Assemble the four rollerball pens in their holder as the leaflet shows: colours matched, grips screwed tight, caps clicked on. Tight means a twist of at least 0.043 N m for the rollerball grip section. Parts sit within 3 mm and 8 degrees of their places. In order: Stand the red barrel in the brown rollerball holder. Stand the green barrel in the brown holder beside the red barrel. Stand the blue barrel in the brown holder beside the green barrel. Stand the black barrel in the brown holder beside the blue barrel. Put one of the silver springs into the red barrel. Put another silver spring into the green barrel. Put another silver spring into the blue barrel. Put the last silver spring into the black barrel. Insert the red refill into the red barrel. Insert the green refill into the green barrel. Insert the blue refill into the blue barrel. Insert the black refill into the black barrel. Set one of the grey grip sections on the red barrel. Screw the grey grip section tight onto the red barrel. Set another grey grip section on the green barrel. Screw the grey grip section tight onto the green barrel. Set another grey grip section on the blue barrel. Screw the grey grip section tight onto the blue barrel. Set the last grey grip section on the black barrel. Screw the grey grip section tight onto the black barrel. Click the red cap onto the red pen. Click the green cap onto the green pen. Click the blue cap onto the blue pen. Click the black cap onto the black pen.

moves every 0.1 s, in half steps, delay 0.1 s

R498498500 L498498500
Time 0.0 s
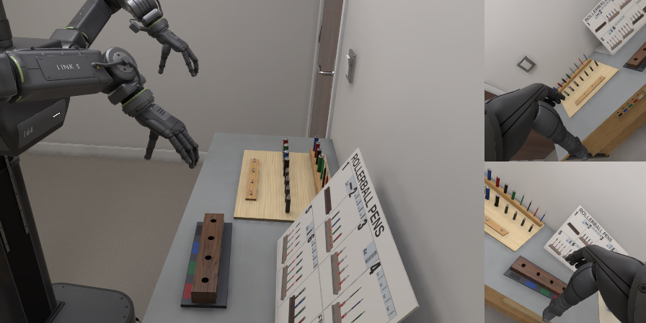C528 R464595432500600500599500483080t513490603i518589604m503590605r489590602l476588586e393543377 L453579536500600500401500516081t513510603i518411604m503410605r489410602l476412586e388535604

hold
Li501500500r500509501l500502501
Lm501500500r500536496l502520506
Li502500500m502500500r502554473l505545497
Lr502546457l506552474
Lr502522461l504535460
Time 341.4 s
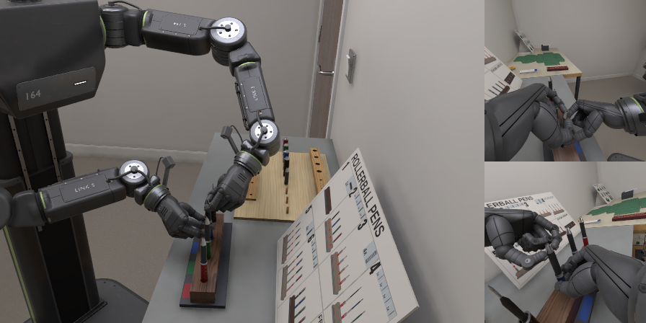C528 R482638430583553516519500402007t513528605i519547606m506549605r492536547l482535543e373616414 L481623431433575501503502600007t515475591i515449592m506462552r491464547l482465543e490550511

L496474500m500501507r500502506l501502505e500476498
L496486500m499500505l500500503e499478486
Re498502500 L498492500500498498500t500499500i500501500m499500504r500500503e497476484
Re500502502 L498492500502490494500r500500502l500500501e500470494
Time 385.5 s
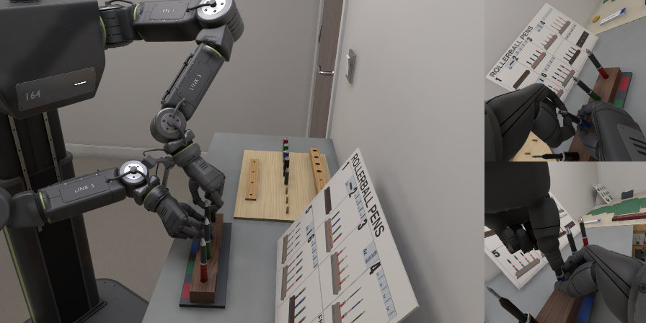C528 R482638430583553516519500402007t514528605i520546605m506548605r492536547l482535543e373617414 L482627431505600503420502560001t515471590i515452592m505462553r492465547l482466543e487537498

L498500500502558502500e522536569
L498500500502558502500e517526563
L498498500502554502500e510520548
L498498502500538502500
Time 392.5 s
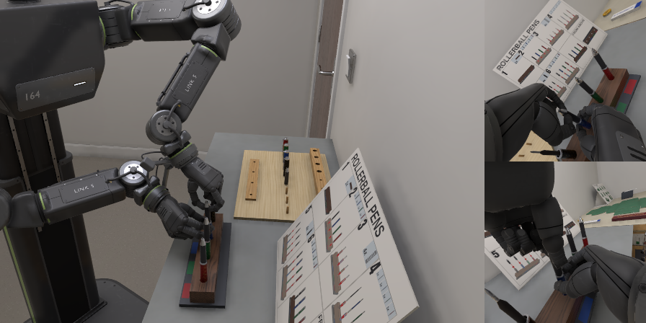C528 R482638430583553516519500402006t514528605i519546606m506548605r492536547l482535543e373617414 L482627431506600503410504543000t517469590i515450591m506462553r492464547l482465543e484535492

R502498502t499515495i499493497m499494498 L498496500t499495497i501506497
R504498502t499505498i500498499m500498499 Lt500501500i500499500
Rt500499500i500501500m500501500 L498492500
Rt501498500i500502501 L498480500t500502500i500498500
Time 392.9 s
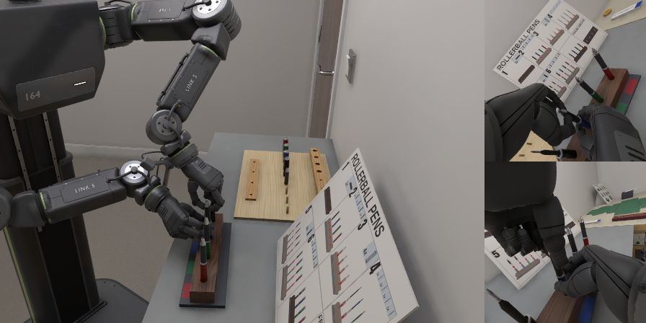C528 R482638430583553516519500402008t513527605i519546605m506549605r492536547l482535543e374617414 L482626431506600503410504543002t517470590i515448592m506462553r492464547l482465543e484535492

R496500502t501498500i500503500m500502500 L498468502t500503500i500498500
R486500499t501498500i500503500m500502500 L500452506500502500500t500506500i500495500m500500501r500500501l500500501e499464516
R472500495t500495500i500508500m500506500r500499501l500499501 L507444514t499506500i500496500m500501504r500500503l500501503e502454530
R456498492500498500500t499493500i500511500m500508500r500498503l500499503 L520454533500506500500t498505500m500500505r500501503l501502503e511470552
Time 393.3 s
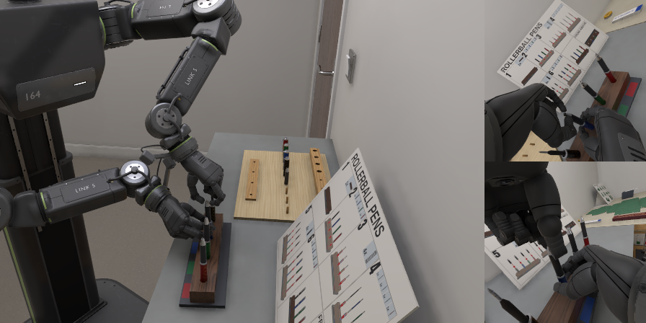C528 R481638430583553516519500402013t514525605i519549606m506551605r492536547l482535543e372617413 L482621431506600503410504543007t517474590i515445592m506462553r492464548l482465543e484529495

R448498493500496500500r500499505 L535476554500508502500m500500505r500502506l500501503e527498587
R452500502500494500500t499498500r500499504l501498503 L552496577500510502500i499500500m500500505r500501504e539534624
R467500516500492500500i501501500l501498503 L565508595500510502500m500501504l500500501e536556650
R486500539500490500500m499500500r500500502 L571514602498512502500m500501503r500500502l500500501e523572663
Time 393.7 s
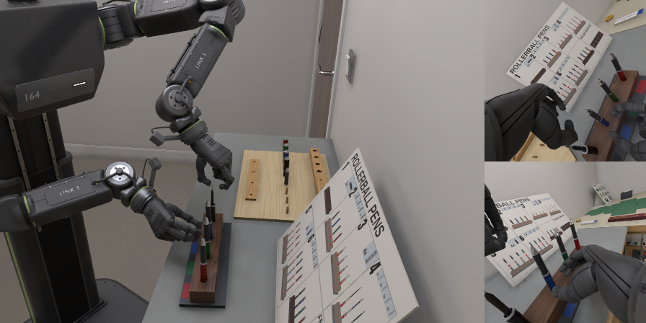C528 R473638429583553519522500402027t513519605i519559605m506558605r492534552l482533547e365617410 L489616441505600502412503548011t515477590i514444592m506463560r492466553l482466546e489532514

R499498558500488500500r500500502 L574520606498512502500l500500501e505574666
R507498564500488500500l500500501 L572522606498512502500m500500501r500500502l500500501e488566655
R507498558500490500500r500500502 L572524606500512502500l500500501e475548637
R504498542500492498500 L572524604500512502500l500500501e466538624
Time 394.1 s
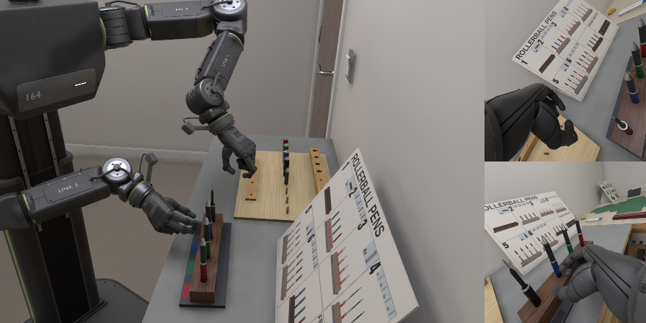C528 R473638439581553524528500404026t513520605i520558606m505558605r492534554l482532549e367618414 L502620459503600501416502554011t515477590i514444592m506463562r492466555l482466547e489543542

R501500528l500501501 L571524602500514502500l500500501
Rr500500501 L571524602500512502500l501501502
R498498508500498500500 L571522600498512502500e460514576
L569524603498512502500e463514564
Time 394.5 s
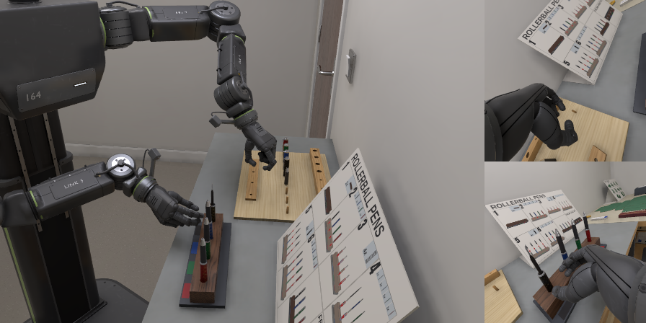C528 R474638444581553526531500405026t513520605i520558606m505558605r492534555l482533550e367619415 L515624478502600501421501561011t515477590i514444592m506463562r492466555l482467549e482547560

L569524601498514500500e467516552
L567522597500512500500e472512542
L561520589500510500500
L548526570500508500500
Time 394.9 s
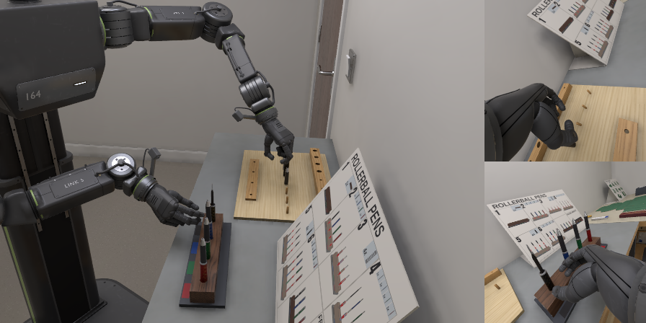C528 R474638444581553527531500405026t513520605i520558606m505558605r492534556l482533550e367619415 L528629495501600500426501567011t515477590i514444592m506463562r492466556l482467550e476549568

L535532550500508500500
L520530529
L507524514
L500514502
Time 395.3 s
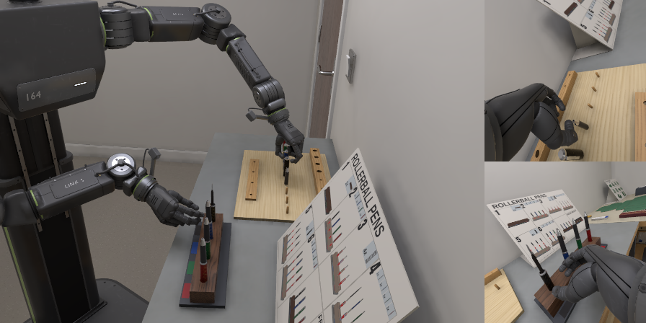C528 R474638444581553527531500405026t513520605i520558606m505558605r492534556l482533550e367619415 L534634504500600500428500570011t515477590i514444592m506463562r492466556l482467550e477550568

L498506500
hold
L496500500
hold
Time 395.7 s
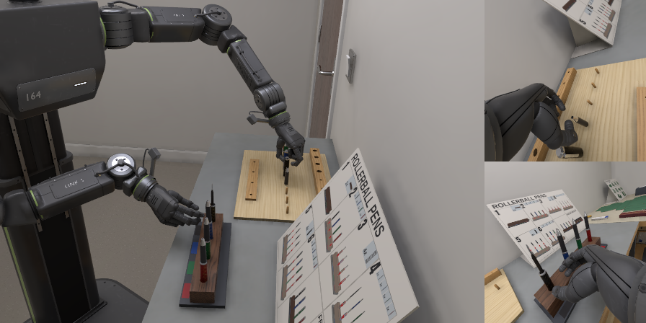C528 R474638444581553527531500405026t513520605i520558606m505558605r492534556l482533550e367619415 L534636504500600500428500570011t515477590i514444592m506463562r492466556l482467550e477551567

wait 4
L496498498
R498500498 L496498496
hold
hold
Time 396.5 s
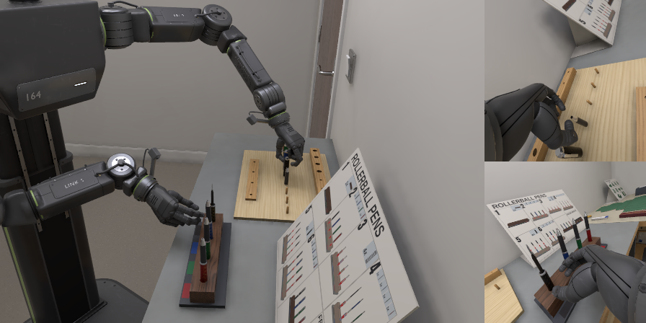C528 R474638444581553527531500405026t513520605i520558606m505558605r492534556l482533550e367619415 L534636504500600500428500570011t515477590i514444592m506463562r492466556l482467550e477551567

hold
R506498504 L498508498
R518498507 L498520498
R533498510500498500500 L498534498
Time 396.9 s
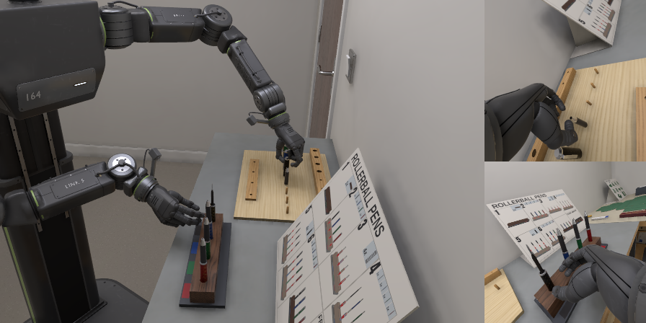C528 R475638445581553527531500405026t513520605i520558606m505558605r492534556l482533550e369619416 L534638503500600500428500570011t515477590i514444592m506463562r492466556l482467550e478551566

R539498512 L498540498
R533498510 L498536500
R522498509 L496526500500500500500
R510498505 L496514500
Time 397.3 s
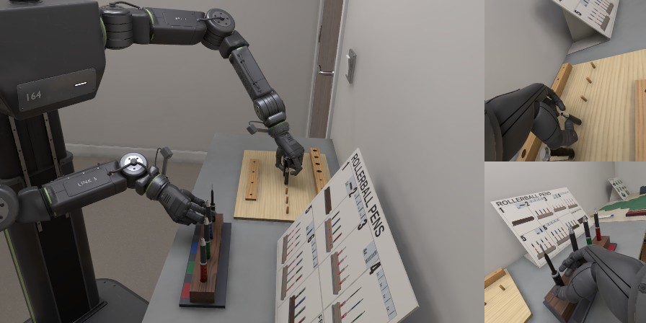C528 R482638446580553527532500405026t513520605i520558606m505558605r492534556l482533550e374618419 L535644503500600500428500570011t515477590i514444592m506463562r492466556l482467550e479554563

hold
R498498500
R498498498t499504500i500496500m500498501 Lt500498500i501503500
Rt499506500i500494500m500496501 Lt500495500i501505500
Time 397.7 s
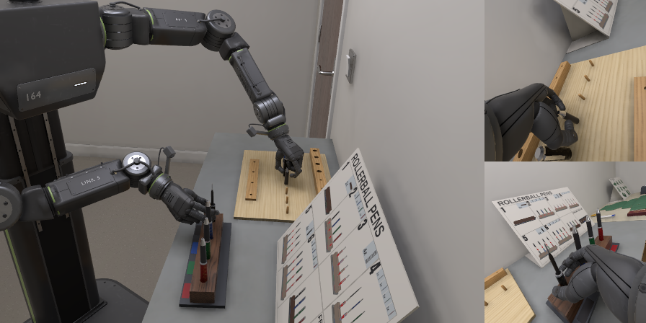C528 R482638447580553527532500405025t513520605i520558606m505558605r492534556l482533550e375618419 L534645503500600500429500570011t515477590i514444592m506463562r492466556l482467550e479554563

Rt500506500i500494500m500495500
Rt500506500i500494500m500494500 Li500505500
Rt500506500i500494500m500494500 Li500505500
Rt500506500i500494500m500495500 Li501505500
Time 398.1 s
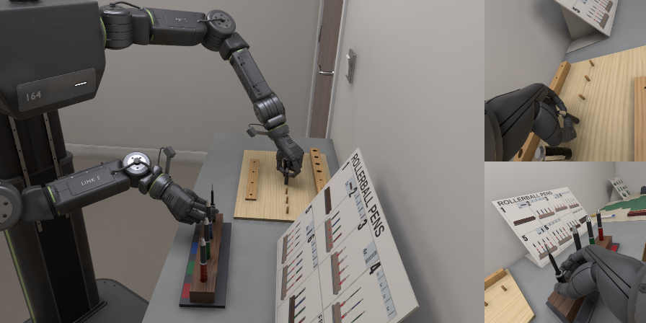C528 R483638447580553527532500405011t513527605i520550606m505552606r492534556l482533550e375618419 L534645503500600500429500570003t515473590i515450592m506463562r492466556l482467550e479554563

Rt500501499i500493499m500494499
Rt500506498i499497499m500498499 Lt500500499i500502498
Rt501511496i498497498m500497498r500500498l500500498 Lt500497498i500503497m500500498r500500497l500500498
Rt501514496 Lm500500497
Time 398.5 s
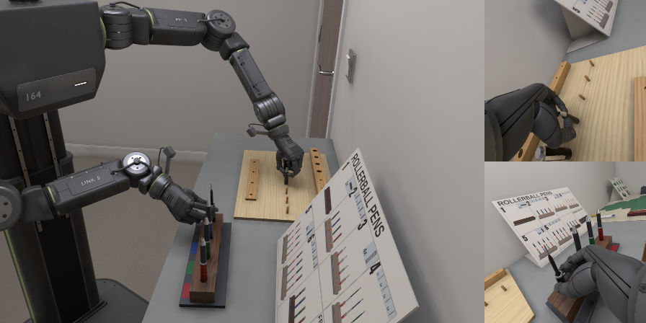C528 R482638447580553527532500405009t513527605i520548606m505550606r492534555l482533550e375618419 L534645503500600500428500570003t515473590i515452591m506463562r492466555l482467550e479554563

Ri499496498m500496498r500500497l501500498 Lt501495498i501504498
Rt501511497m500495498l501501498 Lm500500497r500500498l501500498
Rt501510497i499494498r500500498 Lm500500497r500500498
Lr500500498l501499498
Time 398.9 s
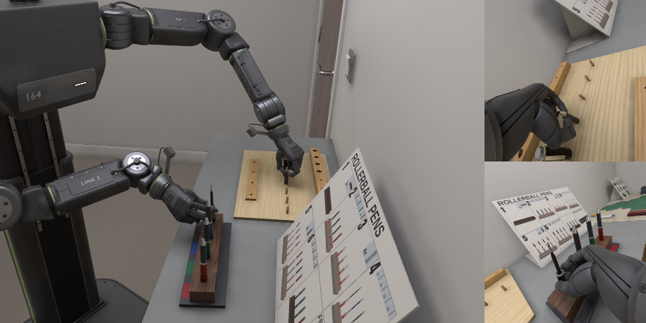C528 R482638447580553527532500405008t513529605i520549605m505550605r492534552l483534547e375618419 L534645503500600500428500570002t515472590i516452591m506463558r492466552l483467547e479554563

Rr500500498l500500498 Lm500500497r500500498l500500498
Lr500500498
L496496498m500500498r500500498l500500498
R496498500r500500498l500500498 L496484498m500500498r500500498
R494498498 L496470498
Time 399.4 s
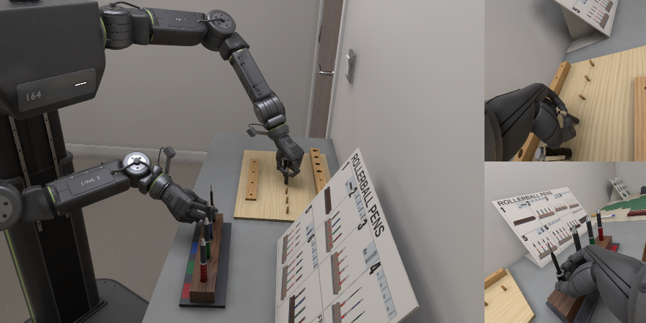C528 R483638447580553527532500405008t513529605i520549605m505550605r492534550l482534545e375618419 L534645503500600500428500570002t515472590i516452591m506463554r492466549l483467544e479554563

R492498498 L492452494
R492498498r500501498l500501499 L481440485500498500500i500505499m500499499r499499499l500499499
L464436464500496500500
L445440441500492500500
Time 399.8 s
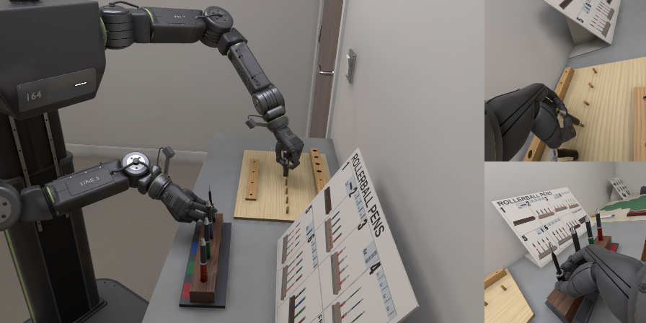C528 R482638447580553527532500405008t513529605i520549605m505550605r492534548l482535543e374618419 L532636501500600500428500569002t515472590i515452592m506462553r492465548l482466543e477551567

L430444424500492500500
Rt500510497r499501499 L422446416500490500500
L419446414500490500500t500495499i501505497r500499499l500499500
L419448412500490500500
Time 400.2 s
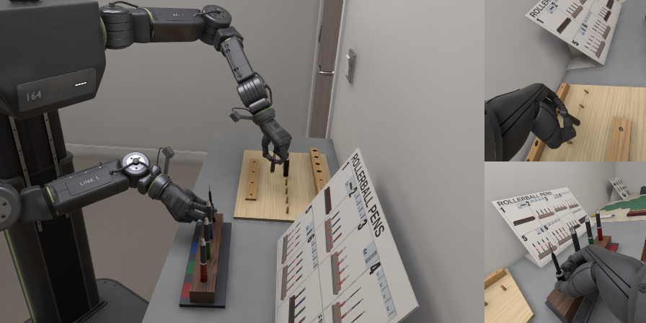C528 R482638447580553527532500405008t513529605i520549605m505550605r491535547l482535543e374618419 L520626487500600500424500565002t515472590i515453592m506462553r491465548l482466543e477551567

L419448412500492500500
L417448412500492500500e531492450
L417446414500490500500e535488438
L417446414500490502500e538484424
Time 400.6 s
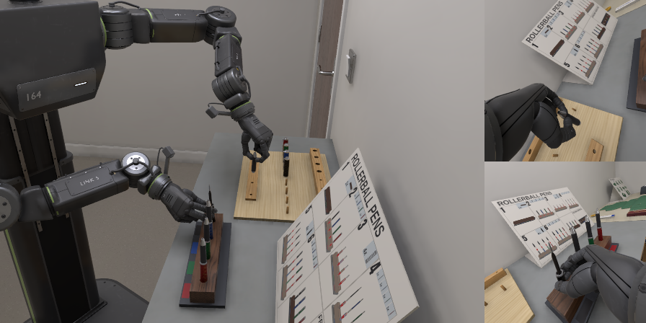C528 R482638447580553527532500405008t513529605i520549605m505550605r491535547l482535543e374618419 L506617472500600500420500560002t515472590i515453592m506462553r491464547l482465543e482550558

Ri500495499r500501500e504496496 L419448414500490502500
L421448414500492500500
L426452420500492500500
L432458427500492500500e523472405
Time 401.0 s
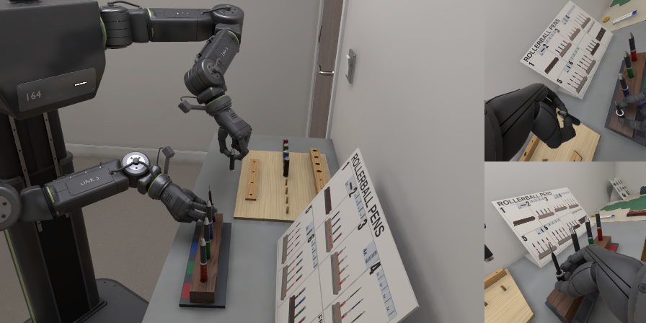C528 R482638447580553527532500405008t513528605i521549606m505550605r491536547l482535543e374618419 L492608457500600500417500555002t515472590i515453592m506462553r491464547l482465543e488547543

L443474441e515466413
L456488454500496500500e508462421
L470506471e503474446
L483512485500498500500e502482468
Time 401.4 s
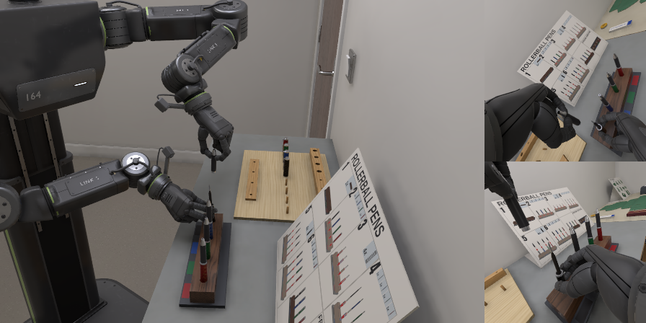C528 R482638447580553527532500405008t513528605i521549606m505550605r491536547l482535543e375618419 L484606448500600500415500553002t515472590i515453592m506462553r491464547l482465543e491541529

L492512496e499488480
L496506500e499488490
hold
hold
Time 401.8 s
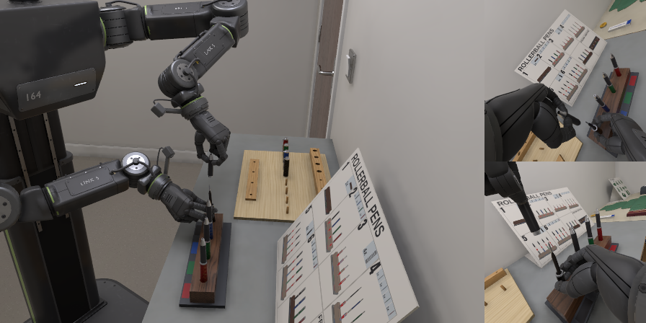C528 R482638447580553527532500405008t513528605i521549606m505550605r491536547l482535543e375618419 L483607448500600500415500552002t515472590i515453592m506462553r491464547l482465543e491539527

hold
hold
L494504494500500494500
L489508489499500488500e500492468
L487510489499500486500e500488464
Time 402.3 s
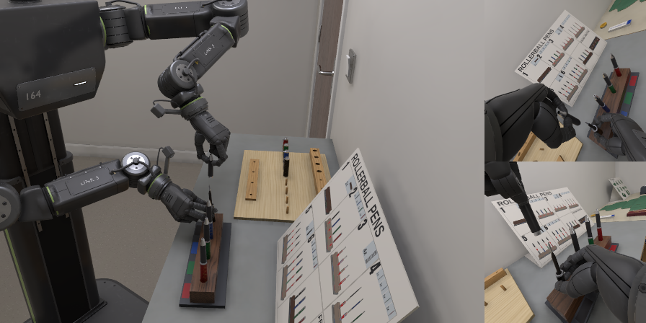C528 R482638447580553527532500405008t513529605i521549606m505550605r491536547l482535543e375618419 L483608447502600500415502552002t515472590i515453592m506462553r491464547l482465543e491539525

L487508491499500488500e498488466
L492508494500500492500e499498478
L494510498e499502486
L496510498
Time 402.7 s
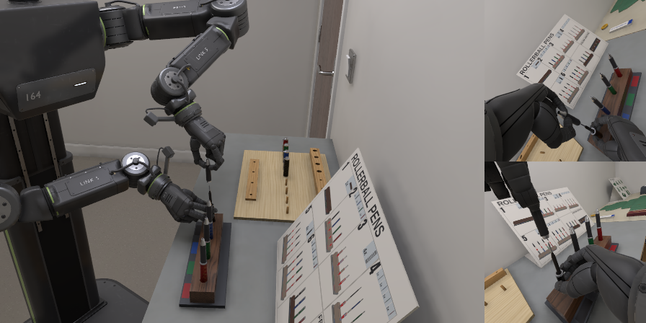C528 R482638447580553527532500405008t513529605i521549606m505550605r491536547l482535543e375618419 L482610446508600499415507552002t515472590i515453592m506462553r491464547l482465543e490537520

L496510500
L496510500
L498510500
L498512500
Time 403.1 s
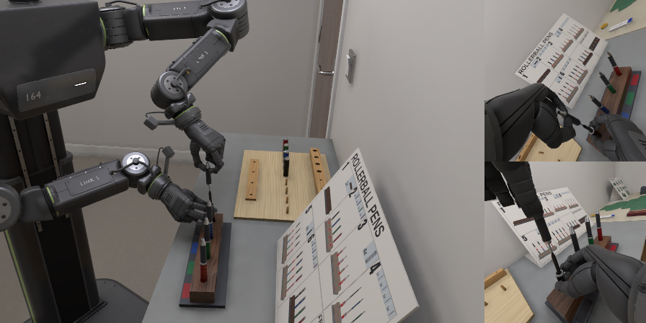C528 R482638447580553527532500405008t513529605i521549606m505550605r491536547l482535543e375618419 L482612446508600499415507552002t515472590i515453592m506462553r491464547l482465543e491538520

L498512500
hold
hold
L496500498500500498500
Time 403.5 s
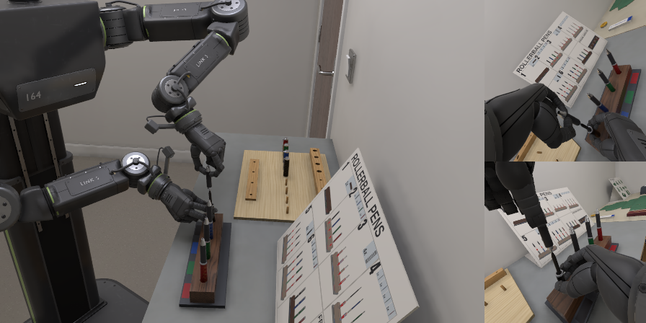C528 R482638447580553527532500405008t513529605i521549606m505550605r491536547l482535543e375618419 L482614446508600499415507552002t515472590i515453592m506462553r491464547l482465543e491540520

hold
hold
Rt501512496i498494497m499494497 L498508500t501494497i501506497
Rt502518493i498491496m499491496 L498518502t502491496i502509495
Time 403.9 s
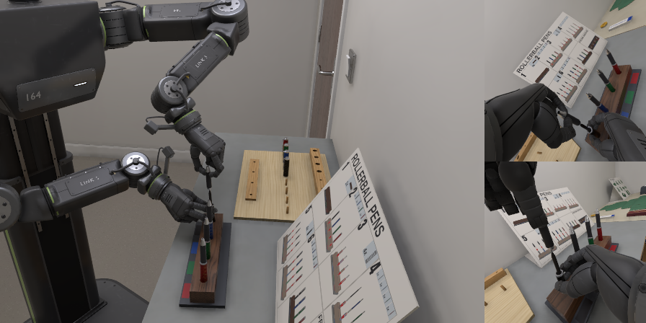C528 R482638447580553527532500405008t513529605i521549606m505550605r491536547l482535543e375618419 L482614446509600499415508552002t515472590i515453592m506462553r491464547l482465543e491540519

Rt502519493 L498532504t502490495i502509494
L498540504t502489495i502510494r500499500
L498542502t501489495
L500538502
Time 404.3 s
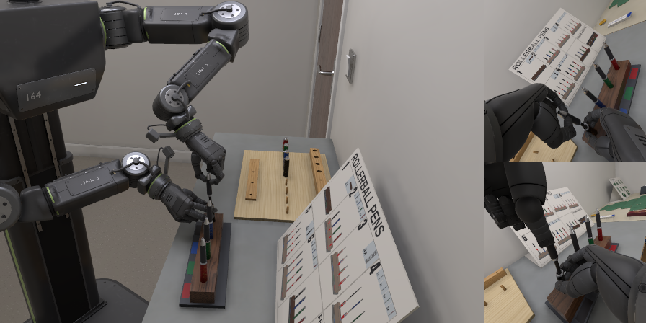C528 R482638447580553527532500405007t513529604i521548605m505550605r491536547l482535543e375618419 L482621446509600499415508552002t516472590i516453592m506462553r491464547l482465543e491544518

L498528500e499516490
L498518500e500508492
L498512500
L498510500
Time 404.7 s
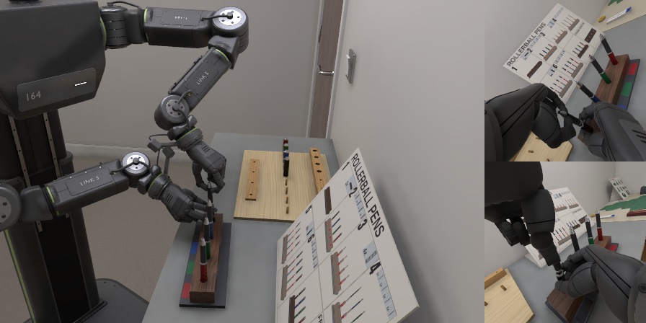C528 R482638447580553527532500405007t513529605i521548605m505550605r491536547l482535543e375618419 L483625447509600499415508552002t515472590i516453592m506462553r491464547l482465543e491547517

hold
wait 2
Lt501495497i501505497m500500501r500500501l500500501
Lt500503500i500496500m500500502
Li500495500r500501502l500501502
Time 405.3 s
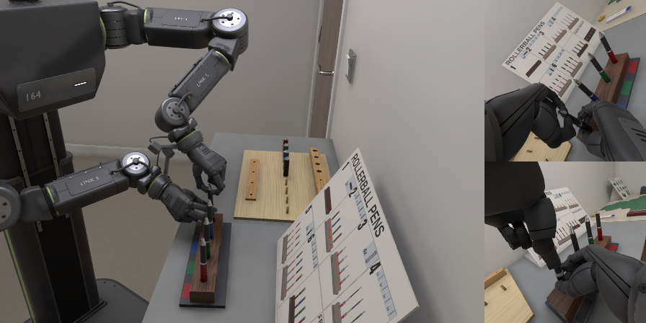C528 R482638447580553527532500405007t513529605i521548605m505550605r491536547l482535543e375618419 L483626447509600499415508552002t515472590i516452592m506462554r492464548l482465544e491547517

Lm500500502r500501502
Lt501502500i499498500m500500502l501501502
Lr500500502
Lt501500500i499501500m500500502
Lt501496499i501505499l500500501
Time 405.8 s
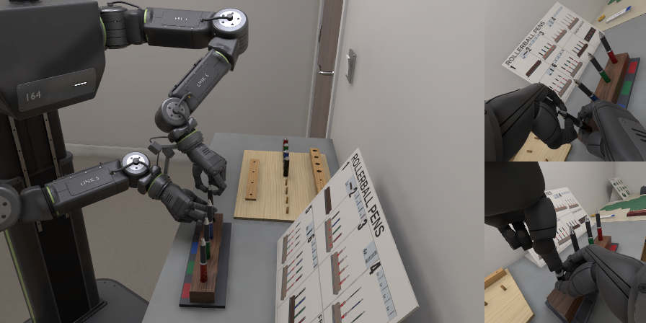C528 R482638447580553527532500405007t513529605i521548605m505550605r491536547l482535543e375618419 L483626447509600499415508552007t516475590i515448592m506462556r492465551l482466546e491547517

Lt500489497i502511496
Lt501486495i503514494r500500501
Rt501518493i497490496 Lt498488495i502512494m500500501
Lt498488495
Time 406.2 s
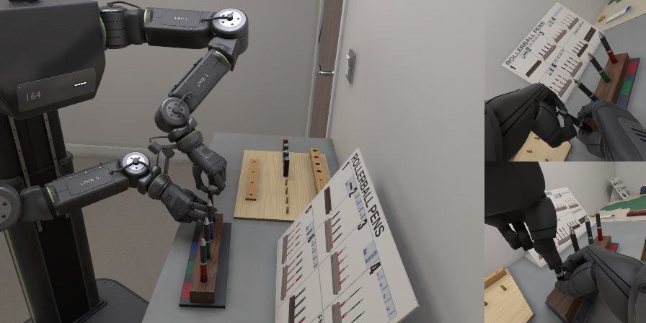C528 R482638447580553527532500405007t513529605i521548605m505550605r491536547l482535543e375618419 L483626447509600499415508552002t516472590i515452592m506462557r492465552l482466547e491547517

Li502512493
Lt499487494
Li501513493
Lt501486494l500500501
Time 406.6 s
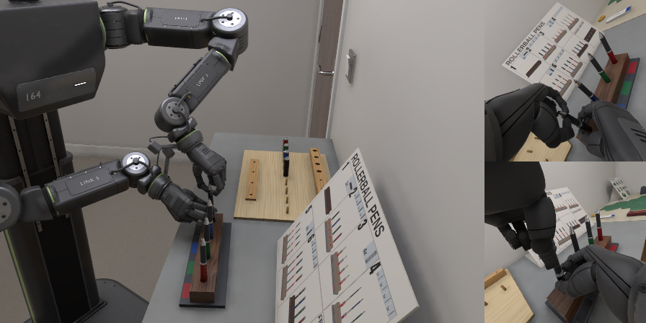C528 R482638447580553527532500405007t513529605i520548605m505550605r491536547l482535543e375618419 L483626447509600499415508552001t512471591i518453592m506462558r492465552l482466547e491547517

Li499512493
Li499512493
hold
Lt497499499i503501499
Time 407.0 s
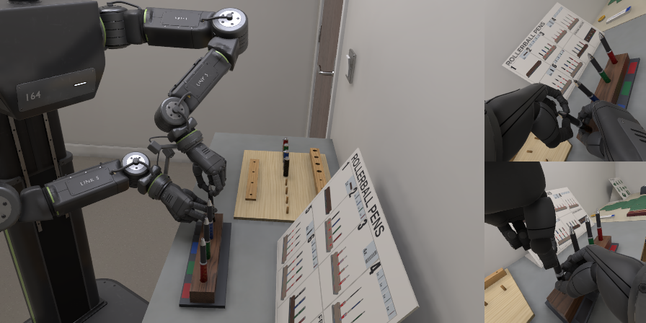C528 R482638447580553527532500405007t513529605i520548605m505550605r491536547l482535543e375618419 L483626447509600499415508552000t511470591i521454592m506462558r492465552l482466547e491547517

Lt495502500i503498500
Li503497500
Lt500503500i501496500
Lt505503500i497496500
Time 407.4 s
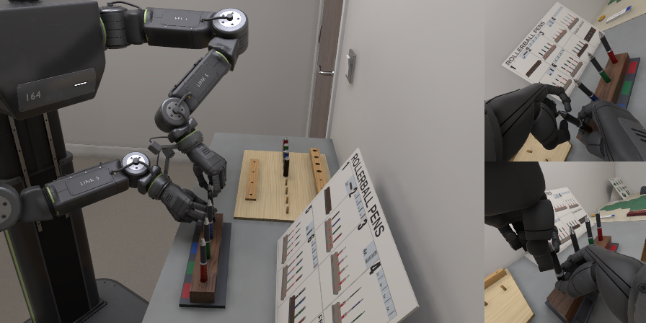C528 R482638447580553527532500405007t513529605i520548605m505550605r491536547l482535543e375618419 L483626447509600499415508552002t506472591i524452592m506462558r492465552l482466547e491547517

Lt508503499i492496500
Lt508502499i492497500
Lt505499499i495502499
Lt503492498i499509497
